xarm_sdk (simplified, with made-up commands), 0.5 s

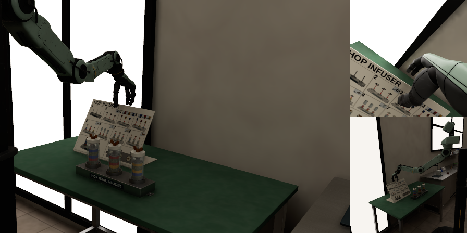R 867 -21 275, -5 2 -100, 95 -29 -5, 79, tips 20 7 149, 31 105 150, 8 105 150, -14 48 80. Base. Camera -897 -817 660, 94 27 -23, 29 -96 5
arm.set_servo_cartesian([867.2, -21.0, 275.0, -177.3, -0.1, 72.9])
arm.set_gripper_position(585)
arm.move_thumb(19.5, 6.8, 148.6)
arm.move_index(30.7, 105.0, 150.3)
arm.move_middle(7.9, 105.4, 150.2)
arm.move_ring(-13.5, 48.3, 79.6)
base.move(0.0, 0.0, 0.0)

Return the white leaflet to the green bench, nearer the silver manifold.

arm.set_servo_cartesian([852.5, -15.9, 326.9, -177.3, -0.1, 72.9])
arm.set_gripper_position(588)
arm.move_thumb(19.6, 6.3, 148.5)
arm.move_index(30.7, 105.2, 150.3)
arm.move_middle(7.8, 105.7, 150.3)
arm.move_ring(-13.5, 48.4, 78.9)
